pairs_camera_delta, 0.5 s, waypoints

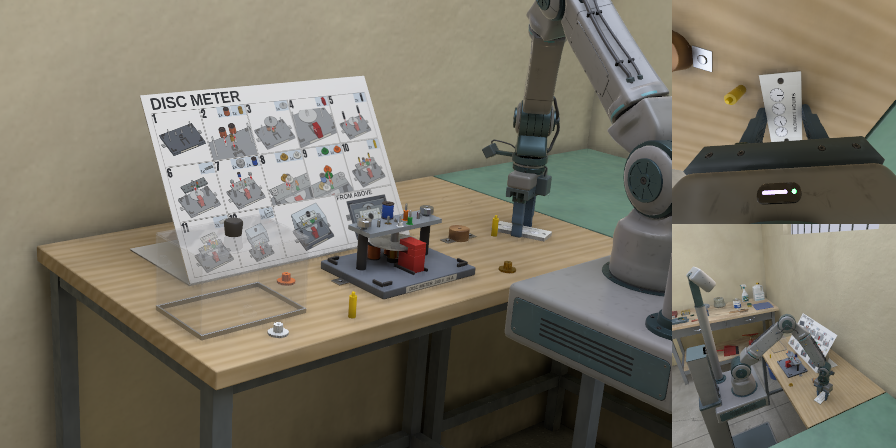R 376 7 2038, -5 95 31, 49 -25 84, 49. Base. Camera 631, 5 -95 -31

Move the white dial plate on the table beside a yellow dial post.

position x=+0 y=-1 z=-2 grip=+15 | base forward=+0 left=+0 turn_left=+0.0
